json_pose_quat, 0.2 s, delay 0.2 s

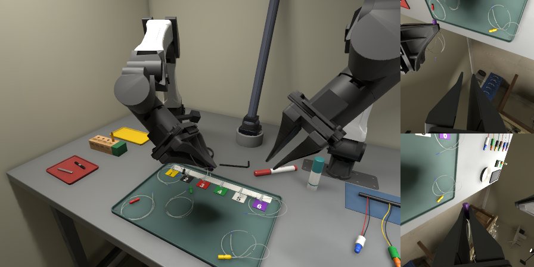R 405 42 151, 7 80 -59, -33 58 75, 7. L 419 168 209, 44 -56 -70, 30 83 -47, 14. Camera 751 217 422, -77 -44 -46, -49 87 -1
{"right": {"position": [0.405, 0.042, 0.151], "rotation": [0.110, -0.135, 0.881, 0.440], "gripper": 0.007}, "left": {"position": [0.419, 0.168, 0.209], "rotation": [0.265, 0.080, 0.920, -0.279], "gripper": 0.014}}

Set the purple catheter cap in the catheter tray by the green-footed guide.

{"right": {"position": [0.402, 0.039, 0.087], "rotation": [0.060, -0.218, 0.892, 0.392], "gripper": 0.003}, "left": {"position": [0.419, 0.168, 0.210], "rotation": [0.265, 0.080, 0.919, -0.279]}}
